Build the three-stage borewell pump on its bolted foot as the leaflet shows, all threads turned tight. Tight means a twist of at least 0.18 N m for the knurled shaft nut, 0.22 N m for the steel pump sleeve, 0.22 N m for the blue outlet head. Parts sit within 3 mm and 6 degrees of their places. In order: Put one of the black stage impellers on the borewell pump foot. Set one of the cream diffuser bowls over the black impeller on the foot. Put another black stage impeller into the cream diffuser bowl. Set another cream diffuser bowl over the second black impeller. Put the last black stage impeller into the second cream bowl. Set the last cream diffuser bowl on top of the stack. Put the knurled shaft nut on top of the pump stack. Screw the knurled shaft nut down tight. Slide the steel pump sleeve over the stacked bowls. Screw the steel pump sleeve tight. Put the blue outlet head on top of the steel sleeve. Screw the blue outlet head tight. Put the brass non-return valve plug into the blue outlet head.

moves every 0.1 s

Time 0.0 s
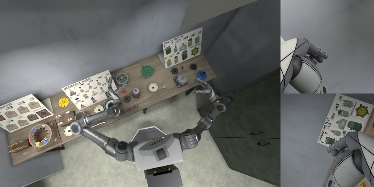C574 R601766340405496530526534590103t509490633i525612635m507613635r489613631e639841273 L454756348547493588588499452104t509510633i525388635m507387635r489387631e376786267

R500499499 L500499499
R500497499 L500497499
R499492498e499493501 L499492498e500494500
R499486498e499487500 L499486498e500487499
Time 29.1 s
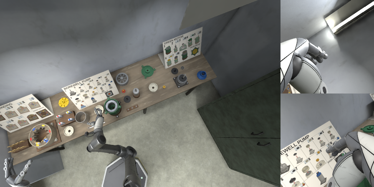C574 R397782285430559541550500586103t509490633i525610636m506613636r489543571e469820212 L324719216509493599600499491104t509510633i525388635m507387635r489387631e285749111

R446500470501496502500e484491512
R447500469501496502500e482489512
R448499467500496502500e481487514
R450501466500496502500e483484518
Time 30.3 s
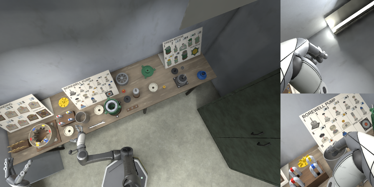C574 R354816256421552533538499592103t509490633i525610636m506613636r489543571e465820212 L324719216509493599600499491104t509510633i525388635m507387635r489387631e285749111

R493558491500497502500e512510484
R495552492500497502500e509506489
R497540495e506504493
R499526497500498501500
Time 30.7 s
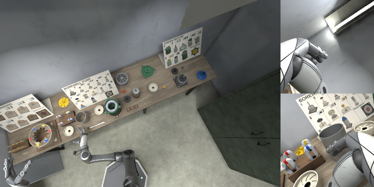C574 R351835253419550531535499594103t509490633i525610636m506613636r489543571e468823206 L324719216509493599600499491104t509510633i525388635m507387635r489387631e285749111

R501512499
hold
hold
hold
hold
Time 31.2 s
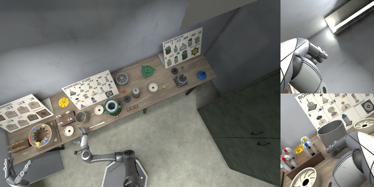C574 R351837253419550530534500594103t509490633i525610636m506613636r489543571e469824205 L324719216509493599600499491104t509510633i525388635m507387635r489387631e285749111

R492505503
R482510507
R475514510
R472516511
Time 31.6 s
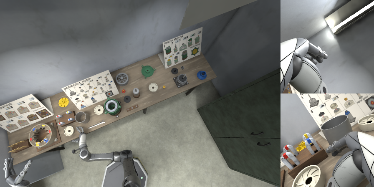C574 R345841255419550530534500594103t509490633i525610636m506613636r489543571e463823206 L324719216509493599600499491104t509510633i525388635m507387635r489387631e285749111

R472517511e468490505
R473516511e468488505
R478512509e472489503
R483509506499500500500e477491501
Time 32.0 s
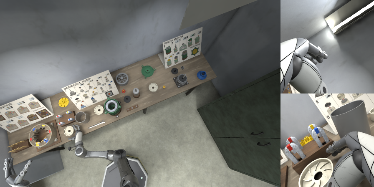C574 R333848260419550530534500594103t509490633i525610636m506613636r489543571e451819207 L324719216509493599600499491104t509510633i525388635m507387635r489387631e285749111

R487507504
R489506504
R494503503
hold
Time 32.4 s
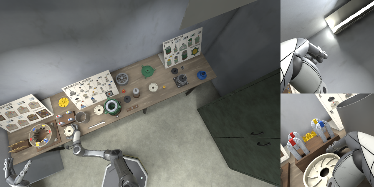C574 R328851262419550530534500594103t509490633i525610636m506613636r489543571e445816207 L324719216509493599600499491104t509510633i525388635m507387635r489387631e285749111

hold
hold
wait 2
Rt501507501i500499500m500496500
Rt501508501i500498500m500495500
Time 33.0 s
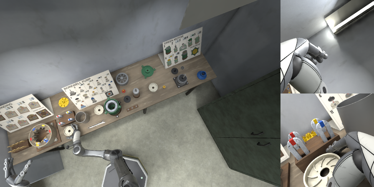C574 R328851262419550530534500594103t509491633i525609636m506612636r489543571e445816207 L324719216509493599600499491104t509510633i525388635m507387635r489387631e285749111

hold
Rt501505500m500496500
Rt500500501i501507498m500496500
Rt500499500m500496500
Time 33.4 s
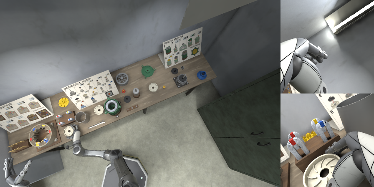C574 R328851262419550530534500594093t510496634i525607637m506605636r489543571e445816207 L324719216509493599600499491104t509510633i525388635m507387635r489387631e285749111

Rm501495500
Rt500499500i500504499m501495500
Rt500499500m500495500
Rt500499500m500495500
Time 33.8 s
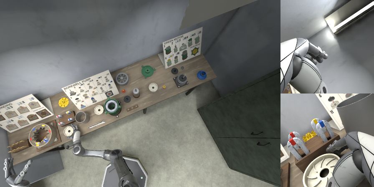C574 R328851262419550530534500594094t510495634i526612635m507600636r489543571e445816207 L324719216509493599600499491104t509510633i525388635m507387635r489387631e285749111

Rm500495500
Rm500495500
Rt500504501i500498501m500499500
Rt500512502i500494502m500497500r500500498
Rt500519502i499491502m500494499r500500497
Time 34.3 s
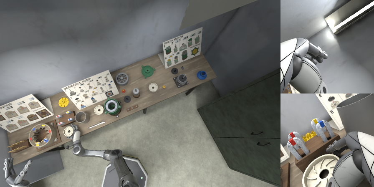C574 R328851262419550530534500594092t510496634i526610636m507598636r489543571e445816207 L324719216509493599600499491104t509510633i525388635m507387635r489387631e285749111

Rt500518502i499493502m500491499r500500497
R502494499t499514501m500489499r500500497
R503485499t499513501i500497501m500486499r500500497
R509475499500501500500t499513501r500500497
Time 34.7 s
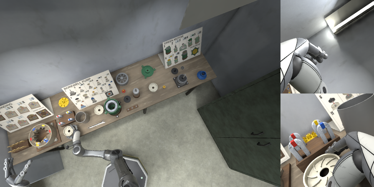C574 R329849261419550530534500594086t510500635i525604637m507600635r489543567e446817207 L324719216509493599600499491104t509510633i525388635m507387635r489387631e285749111

R520469497500503500500t499513501m500487499r500500497
R531463496500504501500t499514501i500498500r500501497e524508503
R539457494501505501500t499515501m500488499r500501497e529508503
R544454495501505500500t499515501m500489499r500501497e528507502
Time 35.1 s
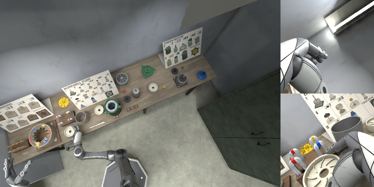C574 R340834260420550533539500592086t510498634i525603638m507598636r489544563e455820208 L324719216509493599600499491104t509510633i525388635m507387635r489387631e285749111

R545455496500505500500t499516501r500501498e526506501
R546458500500506500500t499517501m500491499e524505501
R547462504501506501500t499517501i499500500r500502499e523504502
R549466509501506501500t499517502e525502504
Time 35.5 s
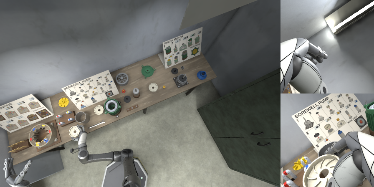C574 R359817259423550539546500589086t510497634i525602638m507597636r489546561e467822208 L324719216509493599600499491104t509510633i525388635m507387635r489387631e285749111

R550471514500506500500t499517502e527501506
R552476519500506500500t499517501e529499507
R554481524501507500500t499516501e532498508
R555484527501507500500t499516501i500499500m500490499e534496508
